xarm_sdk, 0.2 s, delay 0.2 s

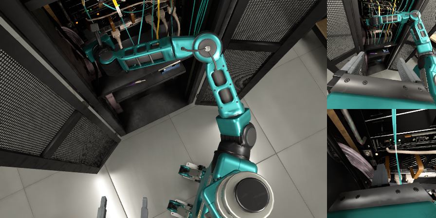R 655 -404 74, 74 -53 -42, -58 -81 -1, 0. L 312 71 204, 28 -87 -40, -95 -30 -2, 94. Camera 236 -17 928, 8 -24 -97, -95 -33 0
right.set_servo_cartesian([655.1, -403.6, 74.4, -179.3, -64.9, -36.3])
right.set_gripper_position(0)
left.set_servo_cartesian([311.5, 71.0, 203.8, -177.5, -66.5, -74.7])
left.set_gripper_position(850)

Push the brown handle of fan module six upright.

right.set_servo_cartesian([602.2, -363.3, 103.0, -180.4, -65.0, -35.7])
left.set_servo_cartesian([310.4, 72.4, 203.8, -177.4, -66.5, -74.8])
